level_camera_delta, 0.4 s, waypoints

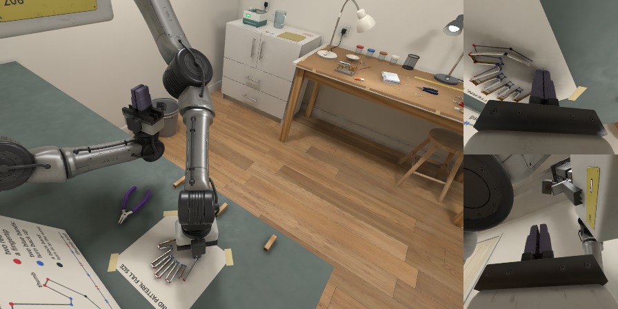R -201 321 593, 0 -100 0, -90 0 44, 3. L -33 619 345, 0 100 0, 98 0 21, 0. Camera 632, 6 65 76, 100 -9 0

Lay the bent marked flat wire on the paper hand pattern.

R500500500500500500504 L500500501500500500515
